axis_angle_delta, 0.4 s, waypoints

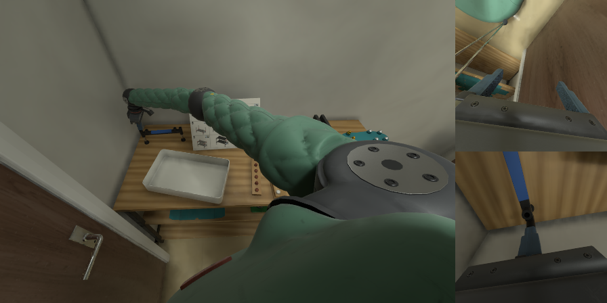R 1061 -121 933, 9 15 -98, -85 53 0, 0. L 155 301 696, 49 -6 -87, 21 98 5, 110. Base. Head -38 50. Camera 120 -42 1653, 50 -40 -77, -62 -79 1

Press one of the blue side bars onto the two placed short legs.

right position: -0.1 -0.1 -2.4; rotation: -0.50 -0.82 -0.27 0.3; gripper: 0.0
left position: -0.1 -0.1 0.1; rotation: 0.58 -0.82 -0.04 0.1
base: 0.0 0.0 0.1
head: 0.1 0.0
